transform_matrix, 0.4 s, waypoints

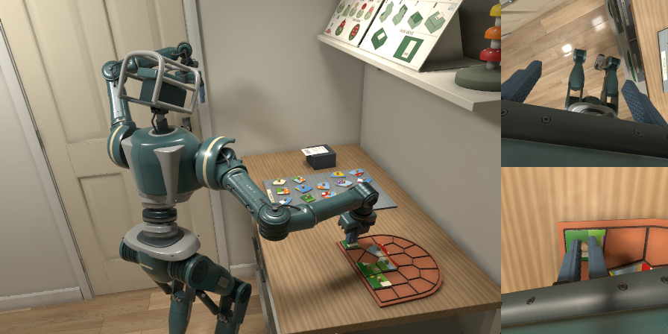R 167 -632 33, 16 21 -96, 79 -61 0, 11. L 386 158 389, 0 0 -100, 0 -100 0, 110. Base. Camera -866 -915 834, 76 48 -44, 51 -86 -7
right matrix: 0.589 0.793 0.158 0.167 0.764 -0.609 0.213 -0.632 0.265 -0.005 -0.964 0.033; gripper: 0.011
left matrix: 1.000 0.001 0.001 0.386 0.001 -1.000 -0.001 0.158 0.001 0.001 -1.000 0.389; gripper: 0.110
base: 0.000 0.000 0.000

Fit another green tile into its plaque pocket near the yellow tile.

right matrix: 0.588 0.793 0.158 0.167 0.764 -0.609 0.213 -0.632 0.265 -0.004 -0.964 0.033; gripper: 0.025
left matrix: 1.000 0.001 0.001 0.385 0.001 -1.000 -0.001 0.158 0.001 0.001 -1.000 0.389
